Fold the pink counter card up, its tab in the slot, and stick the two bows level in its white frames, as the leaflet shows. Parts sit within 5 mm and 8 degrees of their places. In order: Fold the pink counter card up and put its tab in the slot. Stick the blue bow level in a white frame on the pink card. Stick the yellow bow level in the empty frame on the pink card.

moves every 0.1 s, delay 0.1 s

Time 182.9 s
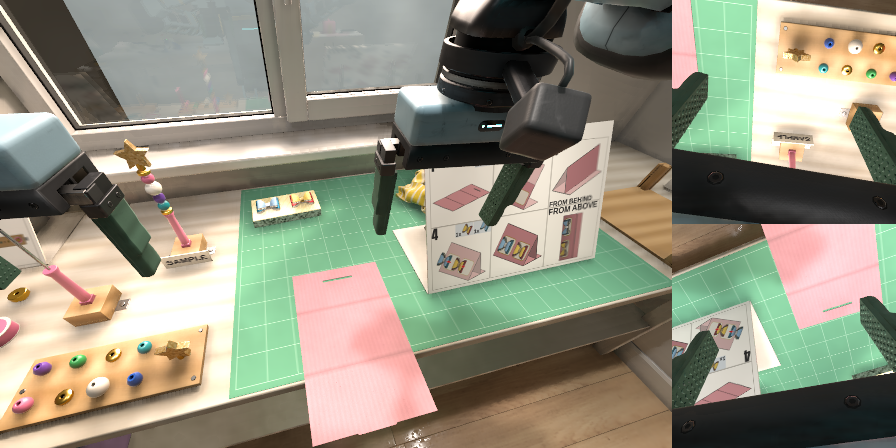C544 R527548300501600500401501490110e602508287 L443546284500600501401500489110e379528263

hold
R500501500 L500501500
Re501498500 Le499498499
Re501495500 Le498496498
Re501493500 Le498494497
Re502492500 Le497493496
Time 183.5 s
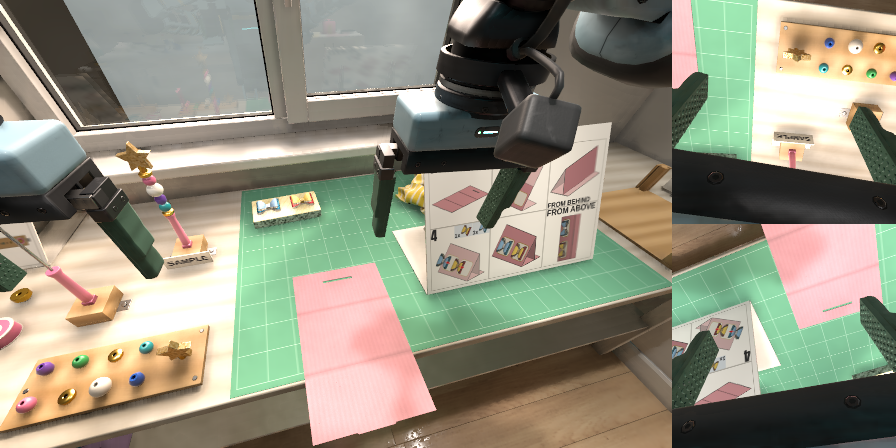C544 R527550301501600500401501490110e602508288 L443548285500600501401501489110e378529263

R500502501e502490500 L500501500e497491495
Re502488500 Le497490494
R500501500e501488500 Le497490494
Re501488499 Le497490494
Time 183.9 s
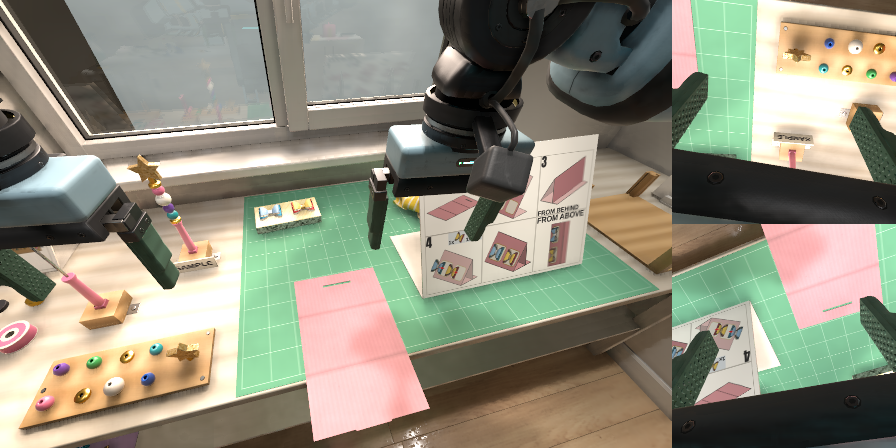C544 R526558303501600500401501490110e602512290 L443556287500600501401500489110e377533263

R500500500e501489499 L500500499e497491495
Re500490499 Le498491495
R500499500e500491499 Le498492496
R500499500e500494499 L500499500e499495497
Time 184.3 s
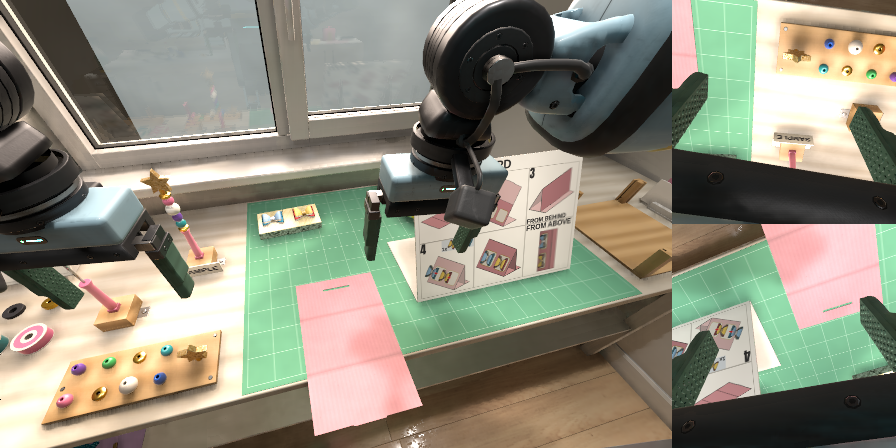C544 R526566305501600500401501490110e602515292 L443564290500600501401500489110e375537263

L500499500e500498499
Le499499499
R500500500
hold
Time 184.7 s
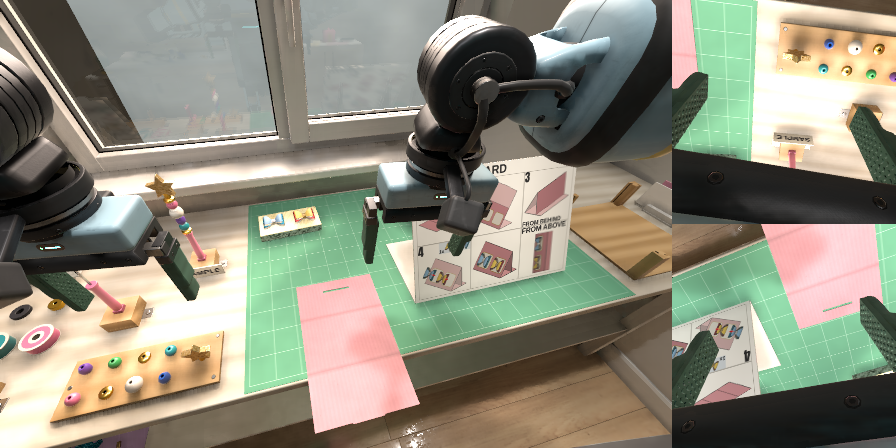C543 R526569306501600500401501490110e602516293 L443567291500600501401500489110e375538263

hold
B500499501
B499497506
B498492515
B498486525
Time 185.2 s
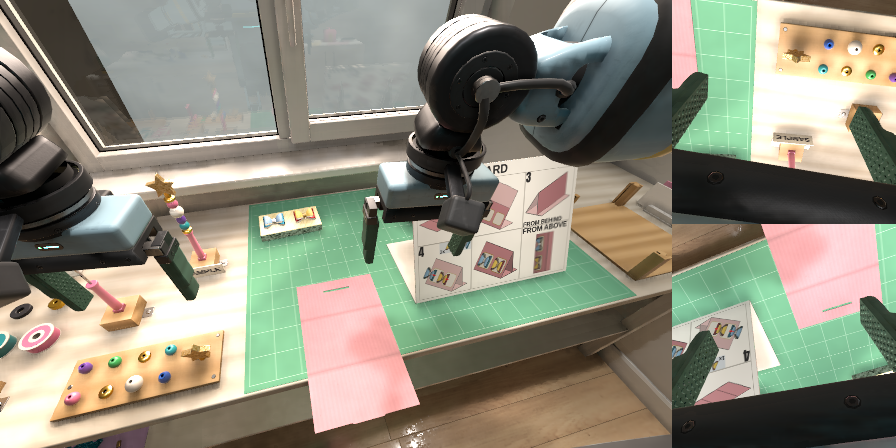C544 R526568306501600500401501489110e602516293 L443566291500600501401500489110e375538263

B497481533
B496477541
B495473549
B495469555
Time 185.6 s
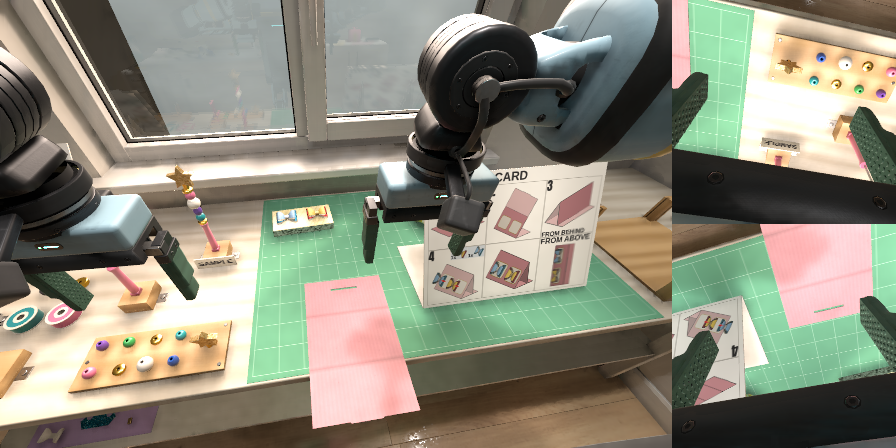C544 R526568306501600500401501490110e602516293 L443566291500600501401500489110e375538263

B495466560
B495465563
B495463566
B494463567
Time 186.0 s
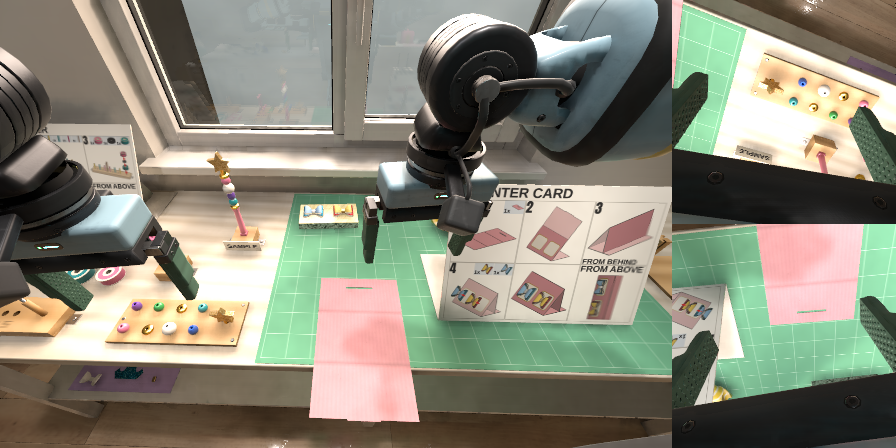C543 R526568306501600500401501490110e602516293 L443566291500600501401500489110e375538263

B494463567
B495464565
B495465562
B495468557
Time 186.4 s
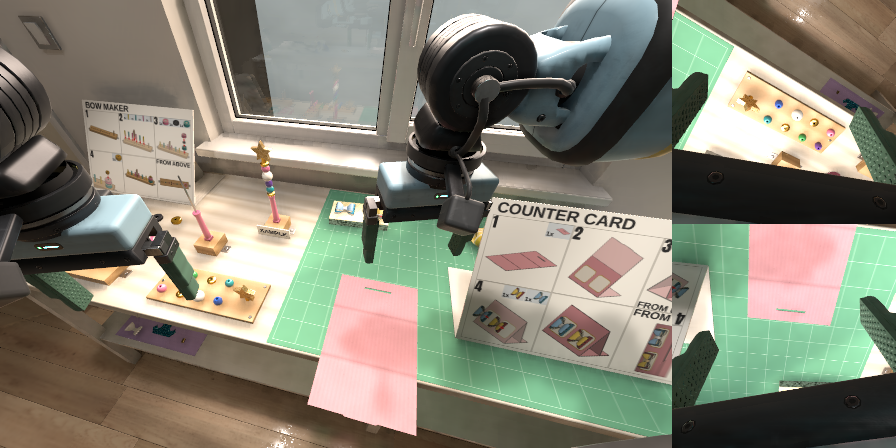C543 R526568306501600500401501489110e602516293 L443566291500600501401500489110e375538264

B495471552
B496475545
B497479538
B497484529
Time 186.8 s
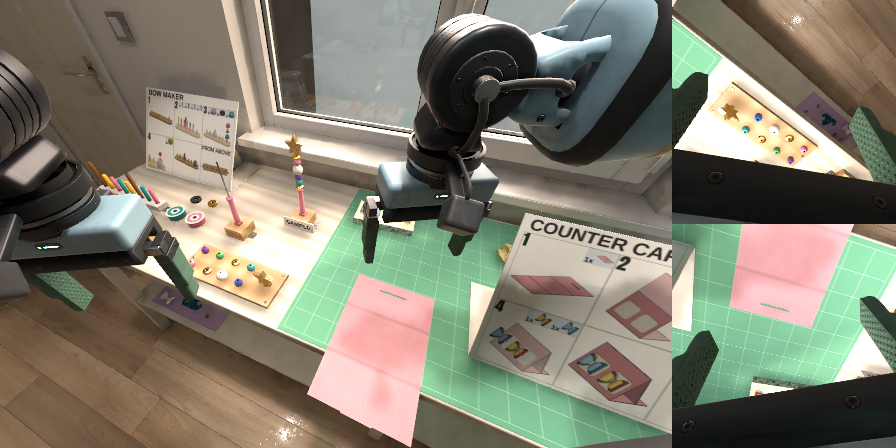C543 R526568306501600500401501489110e602516293 L443566291500600501401500489110e375538263

B498489520
B499495511
hold
hold
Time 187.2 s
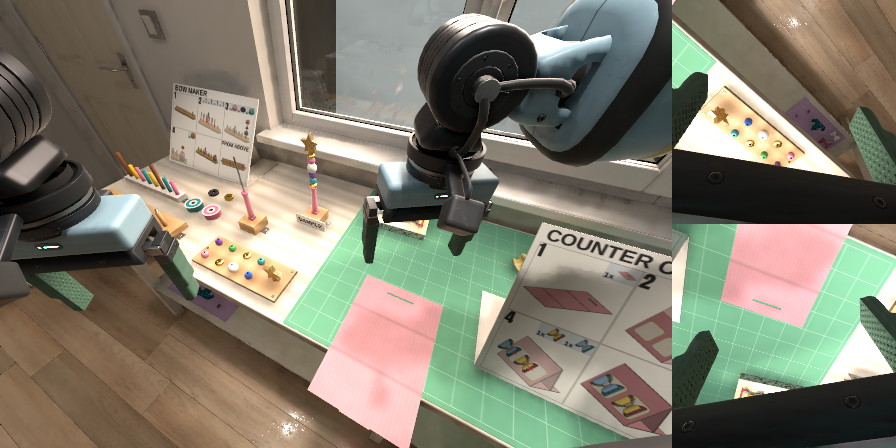C543 R526568306501600500401501489110e602516293 L443566291500600501401500489110e375538263

hold
hold
hold
hold
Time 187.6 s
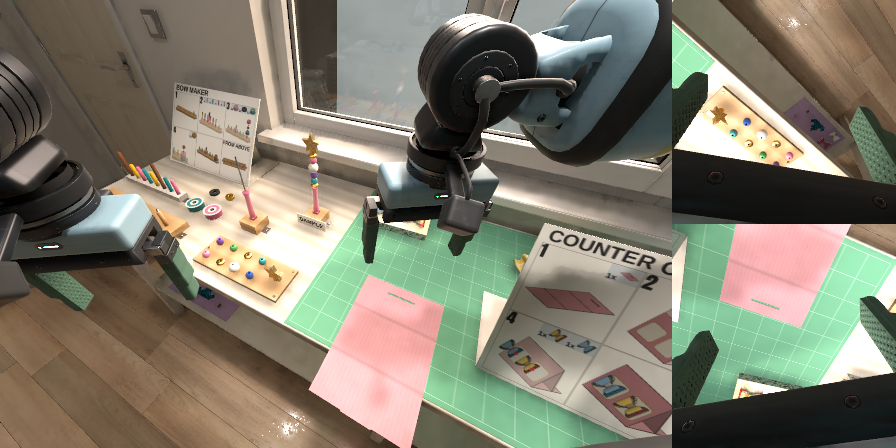C544 R526568306501600500401501490110e602516293 L443566291500600501401500489110e375538263

hold
R495495508500499500460 L495499507499499500460e496496496
R488492515501497499460 L492501514498498499460e496490494
R475500515503491496460 L501510523495494496460e503491502
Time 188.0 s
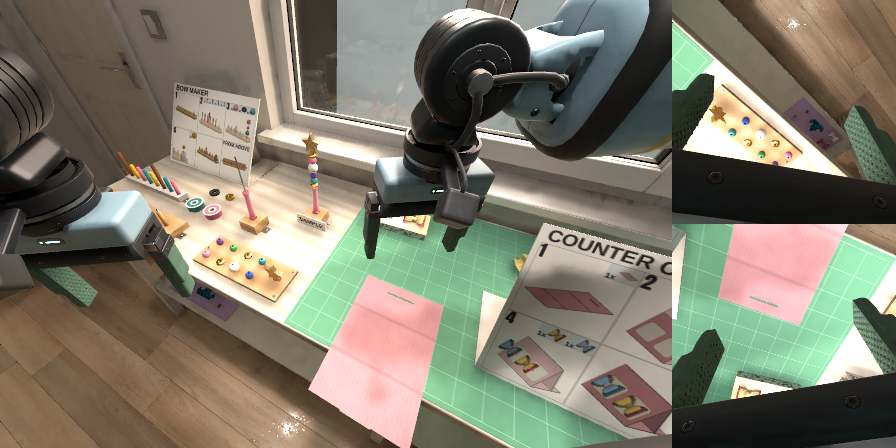C543 R524567309501600500401501488093e601516293 L441566293501600500401501488094e375537263

R466513510505486493460 L514521529492489493460e511501513
R467527498506484492469 L524527530491487492460e518510521
R474537485506483492500 L530530527491486492460
R480542476505483492500 L534529524491486492460
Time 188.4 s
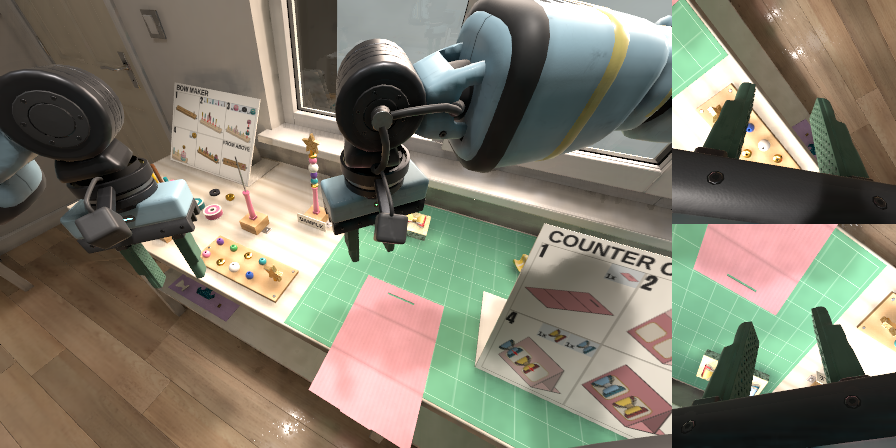C544 R512575310510599508406512469040e586515299 L448575304511599489404508472037e379537267

R484542472505483492500 L535529522491487492470
R487542471506483492500 L535529521491487492500
R489542470506483493500e463509505 L536529521491486492500
R491542468505485493500e460513504 L537528520491486492500
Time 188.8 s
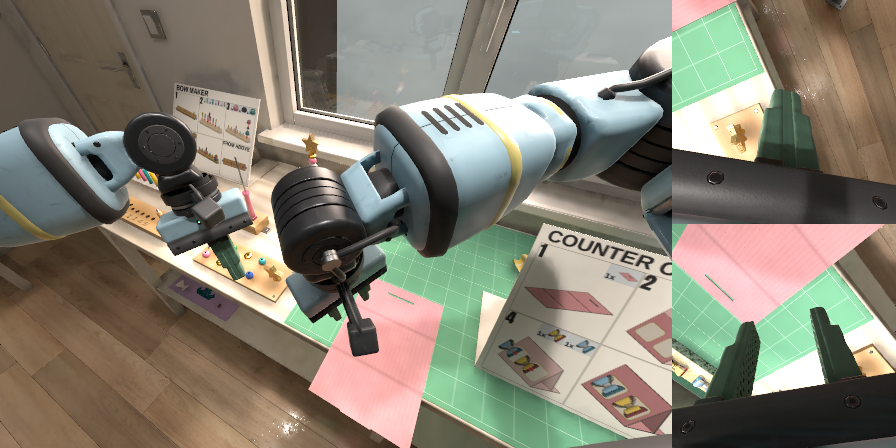C544 R505593298518596520419526448040e571520304 L463587314526594478413513452000e388546276

R493541466504486493500e458518503 L538528519490486491500
R494542465504486494500 L538527518490486491500
R495542465504487495500 L538526517491486492500
R497542465504487494500 L538525516491486492500
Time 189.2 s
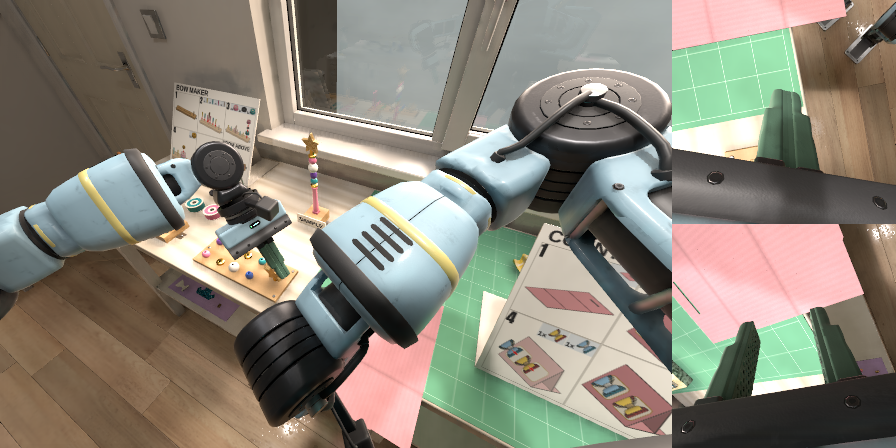C544 R502611283522593531435537434040e552527305 L478599322542586472426514434000e400555283

R499542465504487494500 L538526515491486491500
R502541465504487494500 L538526515490486491500
R504539466503488494500e465544487 L538526515490486492500
R505532473503491496500e481547491 L538526513491486492500
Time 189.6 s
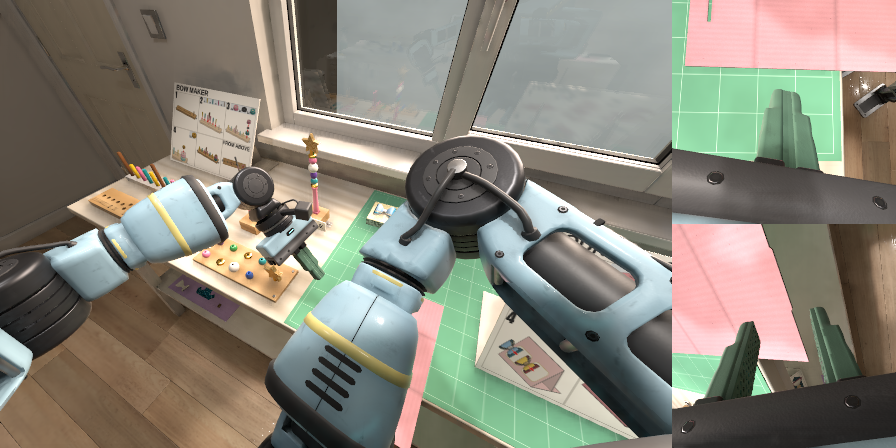C544 R502629268523588540452547425040e532539301 L494610329558576470443511419000e412565286

R506522481502494497500e492540493 L538527512491486492500
R504511491501496498500e498521496 L538528511490487491500
L536529508491487491500
L527524504493489493500
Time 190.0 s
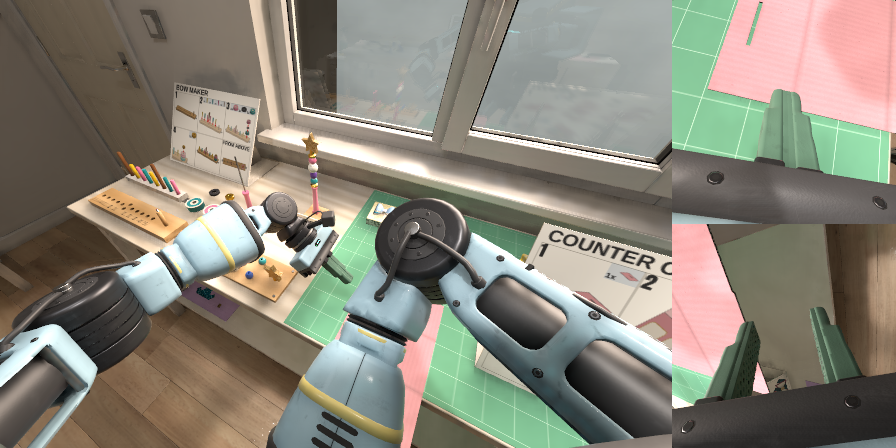C544 R504637261523586545461550423040e527556297 L510622335572564472461504408000e426575287

L518518501495492496500
L509509500497496498500
hold
L500500500
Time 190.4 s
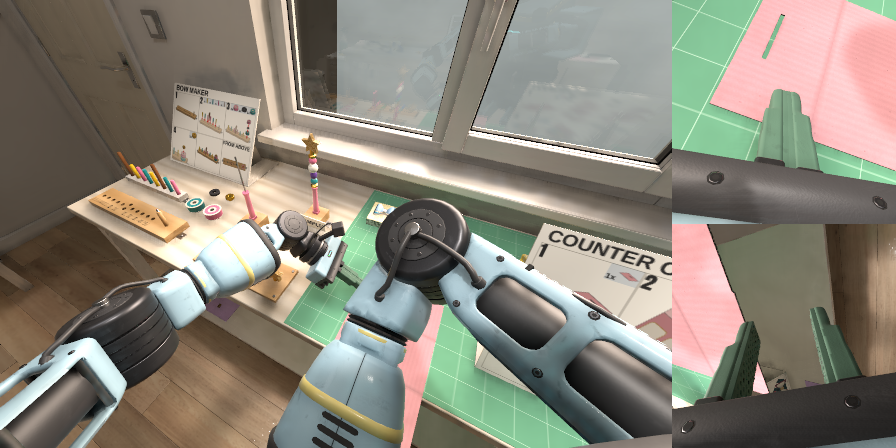C544 R504637261523587544461550423040e527556297 L516628335577558475469499405000e434581285

hold
R499502500 L501501501
R497512500e501512499 L506507504
R496523501e505527497 L510513506501500499500
R499527504e509528498 L508515504
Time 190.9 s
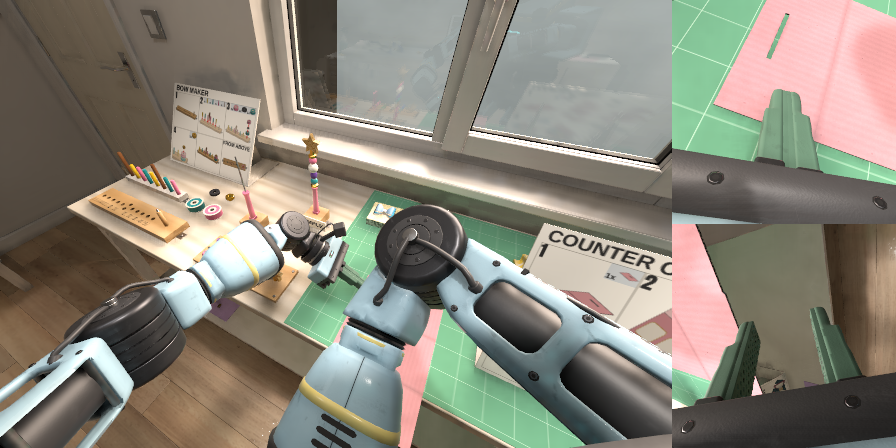C543 R503640261523587544460550423040e527557297 L518630336578558475470500405000e436581285

R503525508e513523500 L503513501
R505517511e518517503 L501511500
R507507513e518507506 L500511500
R506492511500500501500
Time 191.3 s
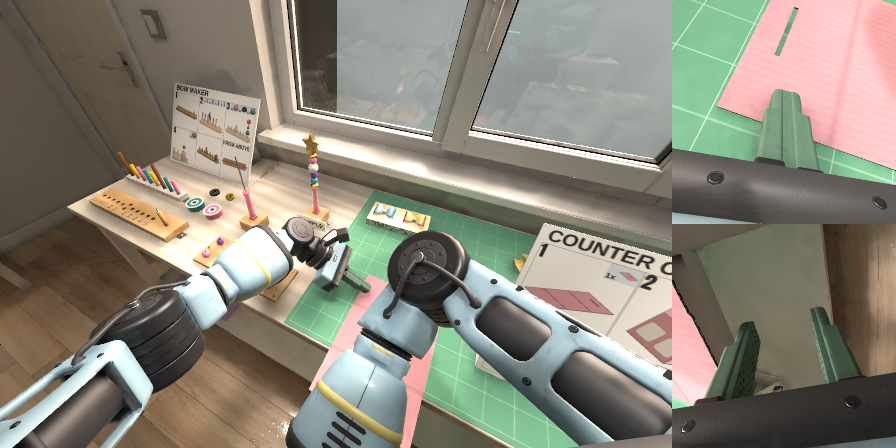C543 R504649265523586544460550423040e532568297 L520634337579557475469501405000e443582285

R503478507
R501469504e500474507 L498511499500500503500
R502465504500500500506
R503461507
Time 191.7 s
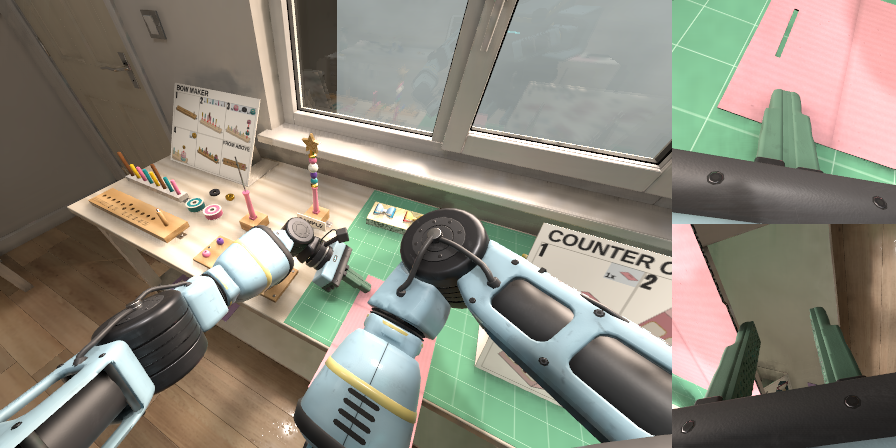C543 R506639268522587544460550423040e536562301 L520634337579556475469501405000e443582285

R505459511500500500511
R508458517e514453508
R511458522500501500506e519449506
R512460526499501500500
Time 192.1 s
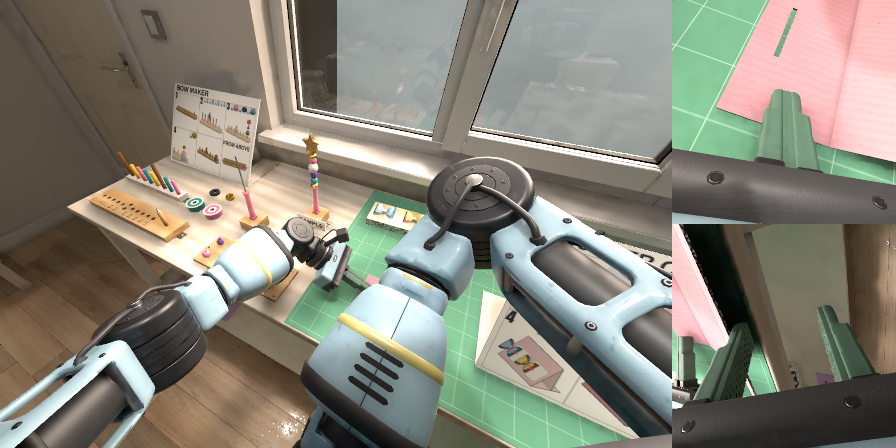C543 R508621272522587545460550423056e540547304 L520634337579556475469501405000e443582285

R514464528498500501507
R517468532496500502500
R518472535495500502507
R519477537494500503500
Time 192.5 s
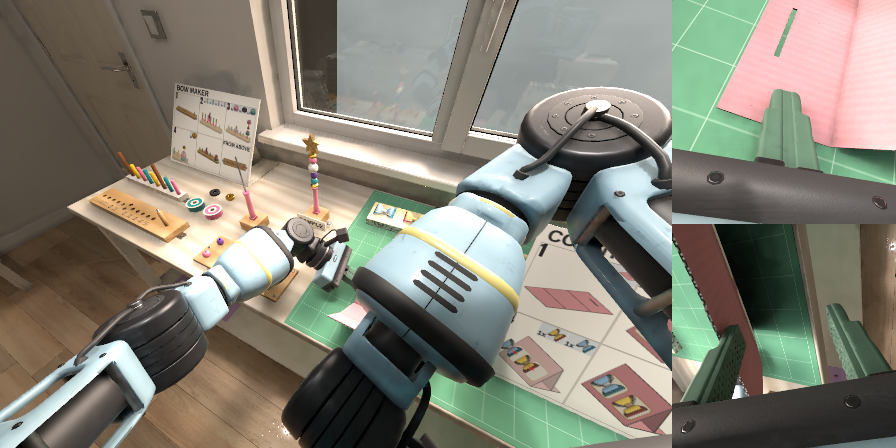C543 R514606285521589541459546421070e558531306 L520634337579556475469501405000e444582285

R520482539493500504507
R521486540492500504500
R521490540491500504507
R520495540492500504500
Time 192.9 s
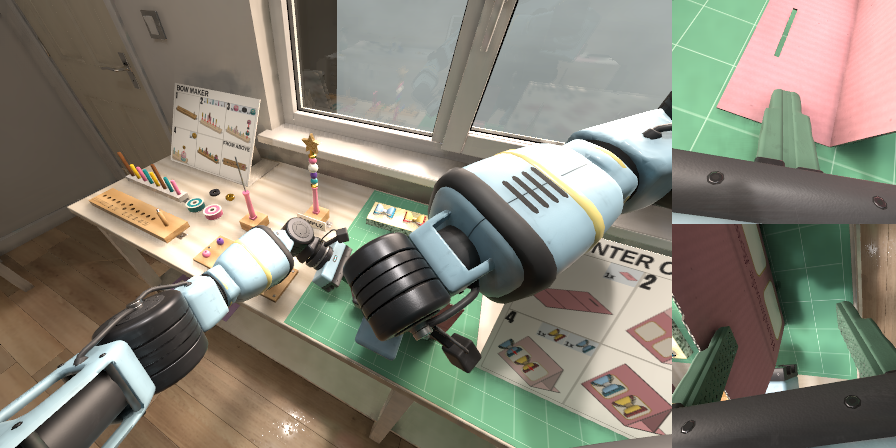C543 R523599301516594531457534417084e584525303 L520634337579556475469501405000e443582285

R520500540493500504508
R520506538494500503500
R519510536495500503500
R517515533497500502500e513508495
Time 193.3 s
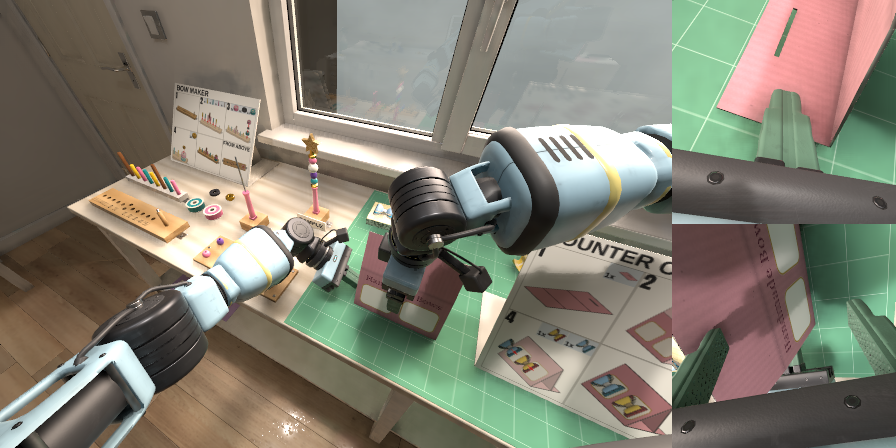C543 R531600317510597520456523413092e600528298 L520634337579556475469501405000e443582285

R516518531498500501500
R514520528497500501500
R513522525497501502500
R510525520496501502500
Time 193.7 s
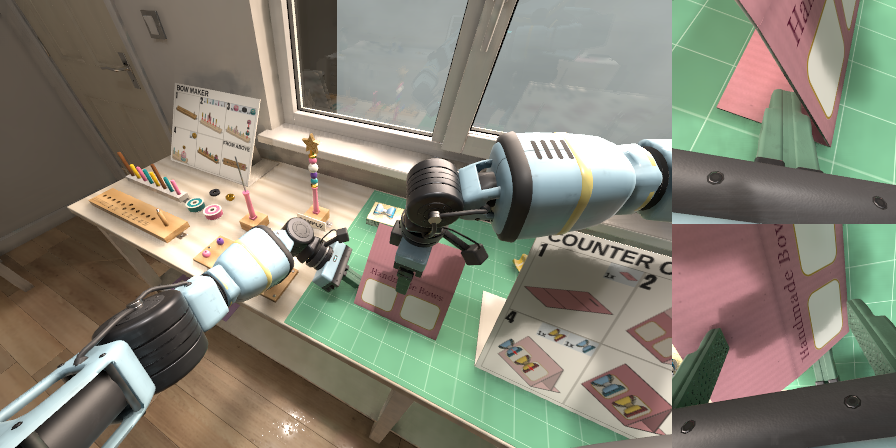C543 R537607329508598515455517412092e604533297 L520634337579556475470501405000e443582285

R507528515495500502500
R504530508496500502500
R501529501497500502500
R496525493497500502500
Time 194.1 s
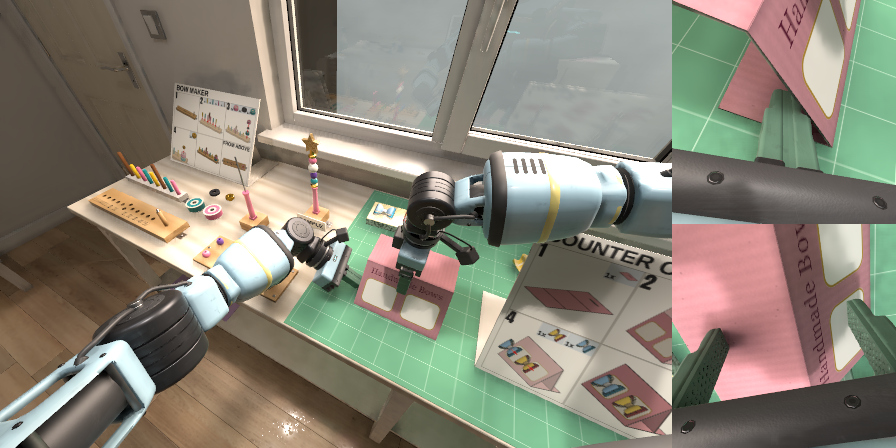C543 R540619334505599510454511412092e604540297 L520634338579556476470501405000e444582285

R493520487497500502500
R490509482497500501500
R490499481497500501500
R493496488
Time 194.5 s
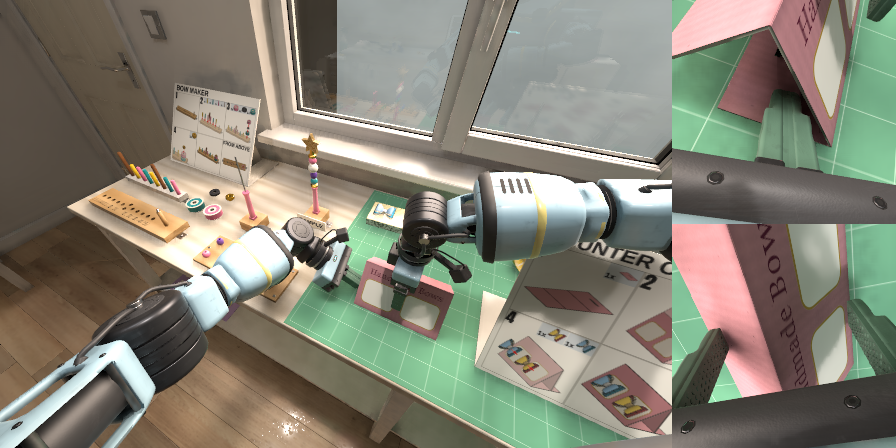C543 R537625328503600506454506411092e604544298 L520634337579556475470501405000e443582285

hold
hold
R500501501500500500464
hold
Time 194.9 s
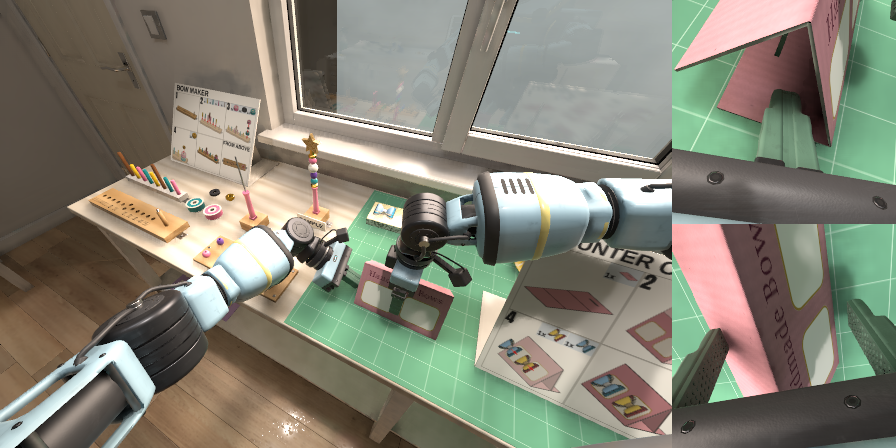C543 R536624326502600505454505411092e604544298 L520634337579556475469501405000e443582285

hold
hold
hold
hold
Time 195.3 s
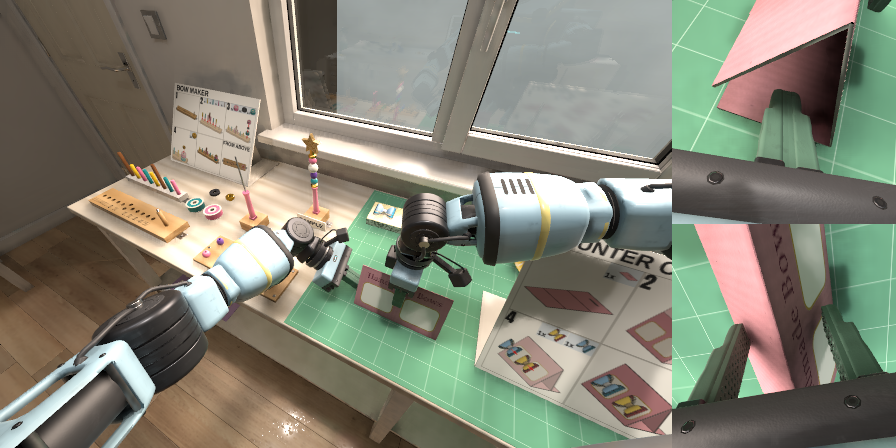C543 R536624326502600505454506411056e604544298 L520634337579556475469501405000e443582285

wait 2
R499509500497500501500e498502501
R499517499495500502500e496507502
R499521499495500502500
R499519500496501502500
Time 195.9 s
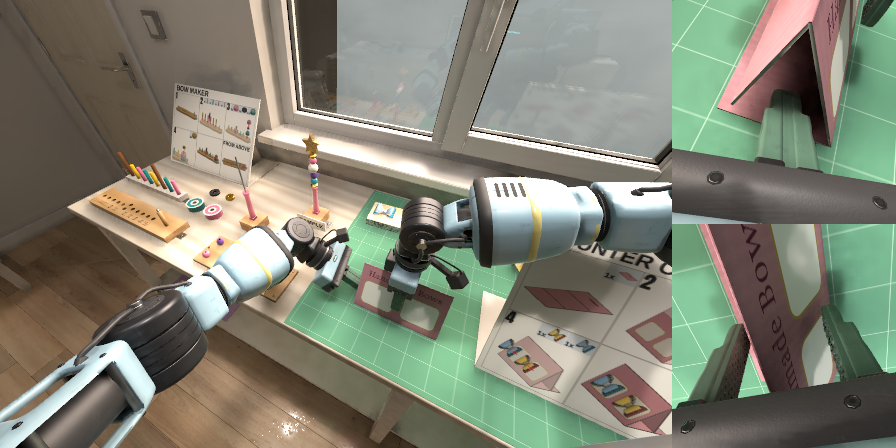C543 R535628325501600501454501411057e603545298 L520634337579556475469501405000e444582285

R500511502497500502500
R501503504
R501500504
R501500503500500500497
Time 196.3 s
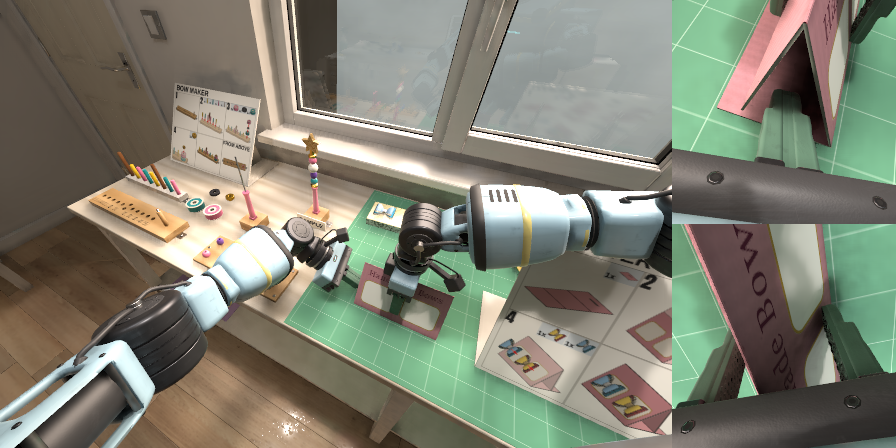C543 R535632326499600497454497411057e602548299 L520634337579556475469501405000e443582285

R501500503500501500509
R501500503501501500497
hold
R501500503501500500497
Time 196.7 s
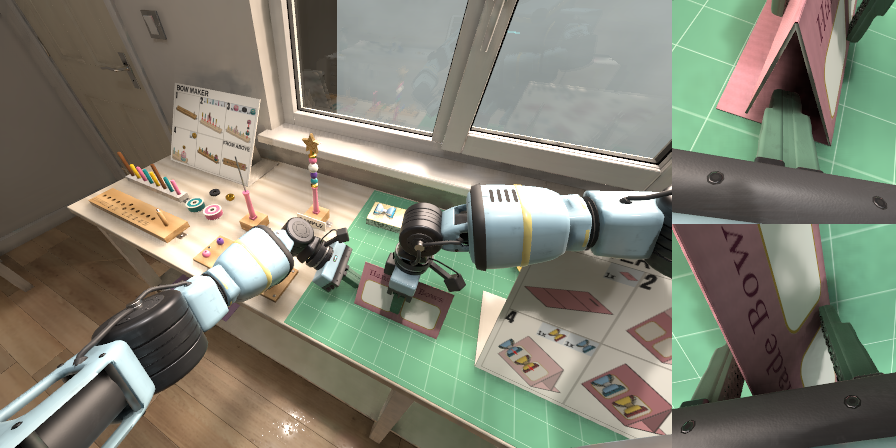C543 R535632326499600497454497411053e602548298 L520634337579556475469501405000e443582285

hold
R501500503500500499497
hold
R501500503500501500497
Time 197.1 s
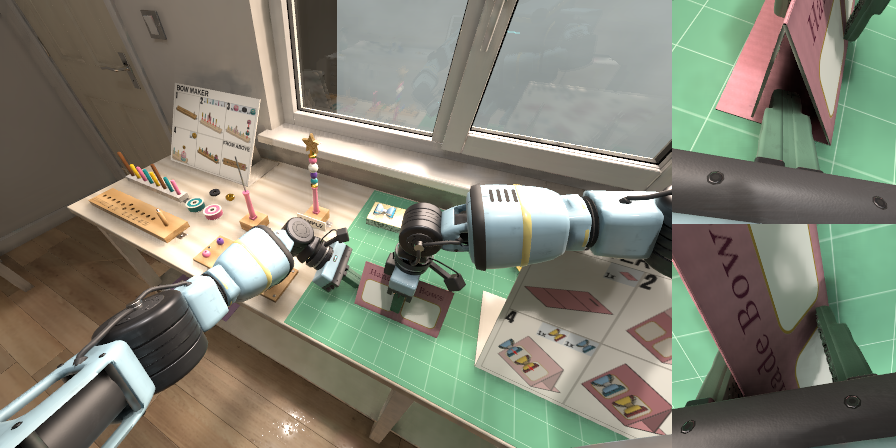C543 R535632326499600497454497411048e602548299 L520634337579556475469501405000e443582285

hold
R501500503501500500497
hold
R501500503501500500497
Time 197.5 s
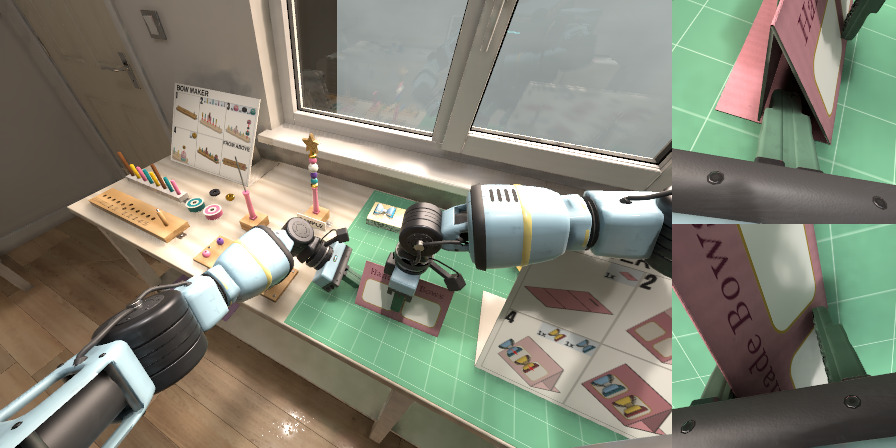C543 R535632326499600497454497411044e602548298 L520634337579556475469501405000e443582285

hold
R501501503501501499497
hold
hold
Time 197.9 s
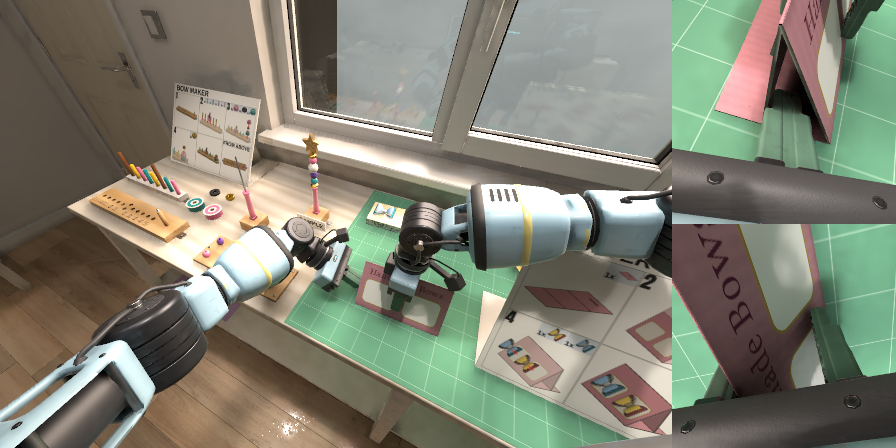C543 R535632326499600497454497411040e602548299 L520634337579556475469501405000e443582285

hold
R501501503
hold
R501500502
hold
R500501502
R500502502
R500504502
R500505502
hold
R500504501
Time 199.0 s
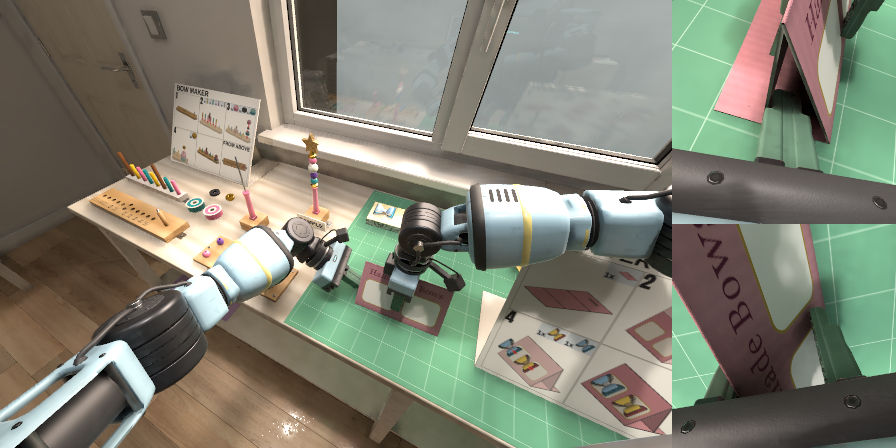C543 R535632326499600498454497411040e602548299 L520634337579556475469501405000e443582285

R500502501500501500518
R501496502
R501491502
R500492501
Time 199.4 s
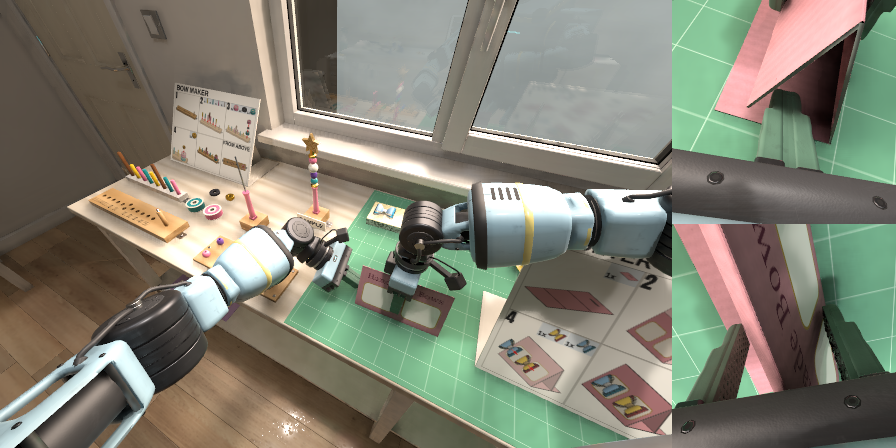C543 R535630326499600497454497411058e603548298 L520634337579556475469501405000e443582285

hold
hold
hold
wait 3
R500501502
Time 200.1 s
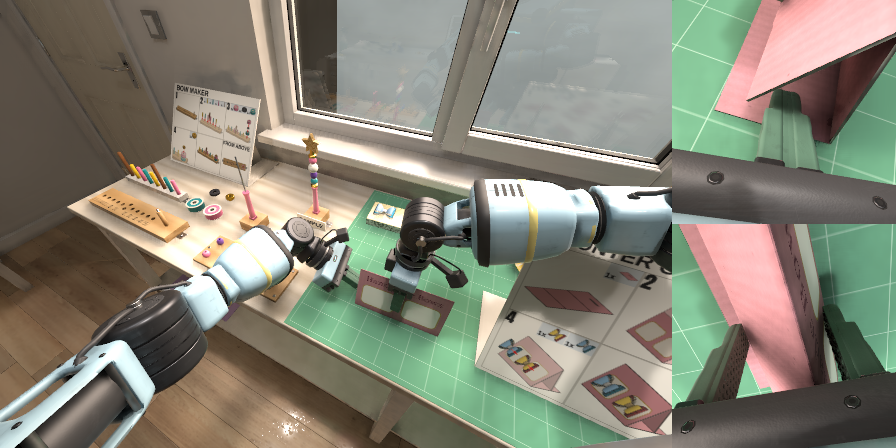C543 R535629326499600498454498411058e603547298 L520634337579556475469501405000e443582285

hold
R500501502
R500501502
hold
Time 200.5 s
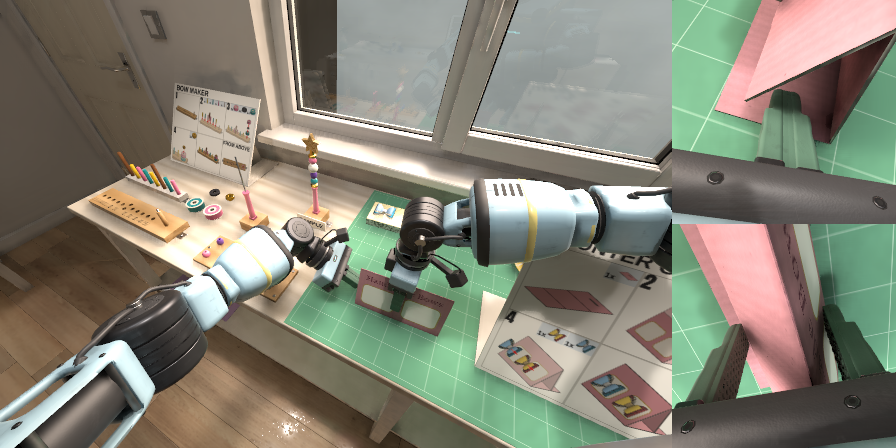C543 R535629326499600498454497411058e603547298 L520634337579556475469501405000e443582285

hold
hold
R500505502501499500500
R499508503501497500500e496499502
R498510502500497500500e490488505
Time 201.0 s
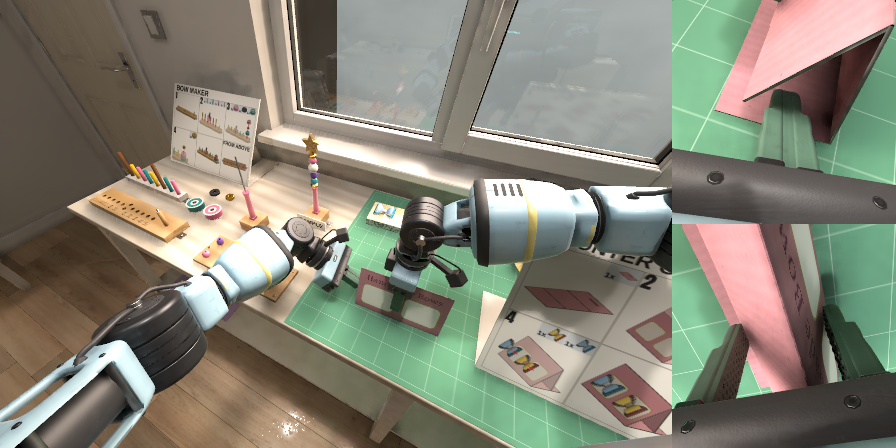C543 R535629326499600498454498411058e603547298 L520634337579556475469501405000e443582285

R499508503501497500500e488477506
R501505503e491481504
R502503502500500500497e494487502
R502502502500501500503e497494501
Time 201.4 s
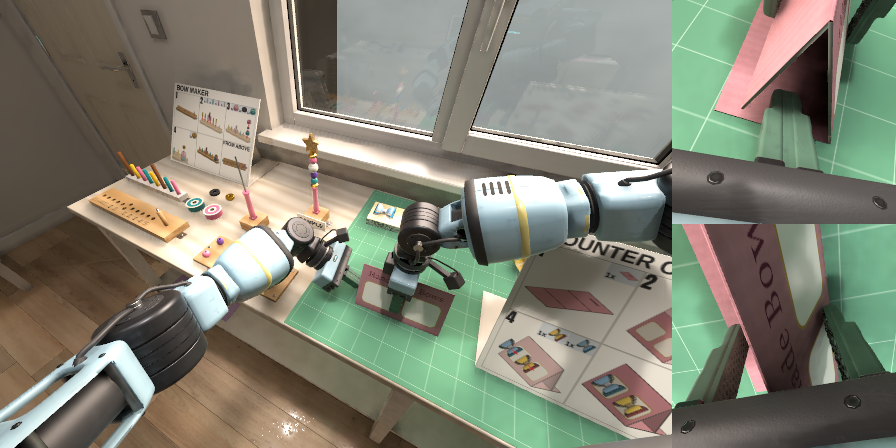C543 R535632327499600499458499409058e599540300 L520634337579556475469501405000e443582285

R501501502500500499497
hold
R500501501500500500500
hold
